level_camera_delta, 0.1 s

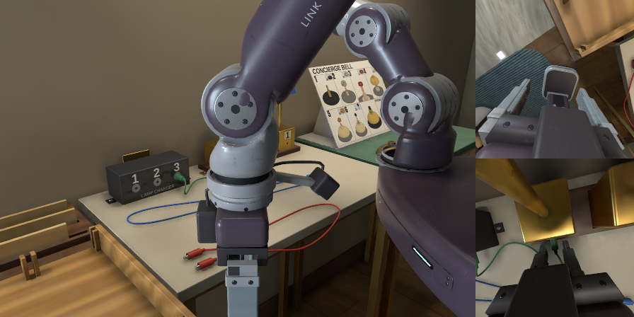R -11 384 1059, -21 95 24, 77 1 63, 31. L 3 297 361, 0 100 0, 1 0 100, 94. Base. Camera 434, 0 34 94, 100 1 0

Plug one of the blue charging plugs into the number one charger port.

R520477485498514500500 L501500500500500500500 B500500501
